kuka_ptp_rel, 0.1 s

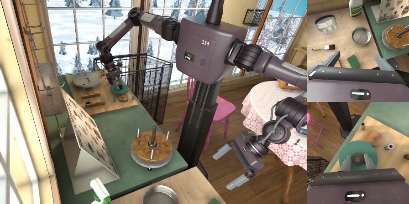R joints 85 99 -124 90 -66 27 150, 207 -483 60, -15 48 -87, 95 30 0, 39. L joints 119 92 -119 106 -59 13 67, 492 390 260, 44 -36 -83, -64 -77 -1, 110. Torso joints 860. Base. Camera 1032 481 836, -64 -51 -57, -67 73 11

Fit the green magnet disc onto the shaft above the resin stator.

R: PTP_REL {A1 0.04, A2 -1.21, A3 1.82, A4 1.02, A5 -2.75, A6 -1.25, A7 -1.85}
R: GRIP(0.2)
L: PTP_REL {A1 -0.04, A2 -0.14, A3 -0.05, A4 -0.09, A5 0.08, A6 0.02, A7 0.06}
